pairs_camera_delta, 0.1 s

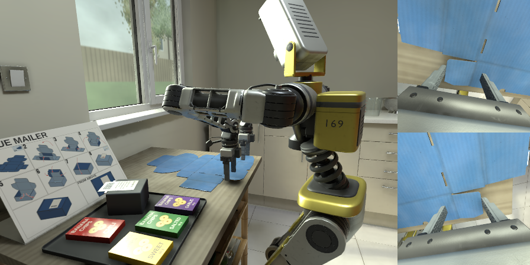R 242 120 1241, 1 99 16, 42 -15 89, 82. L 133 172 1006, 5 97 24, 41 -24 88, 80. Base. Camera 403, -3 -98 -20

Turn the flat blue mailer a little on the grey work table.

R: position x=-5 y=+5 z=-21 rotation rx=-1.4 ry=+5.4 rz=+1.4 grip=-2 | L: position x=-25 y=+0 z=+1 rotation rx=+1.2 ry=+5.9 rz=+0.8 grip=-2 | base forward=+0 left=+0 turn_left=+0.0
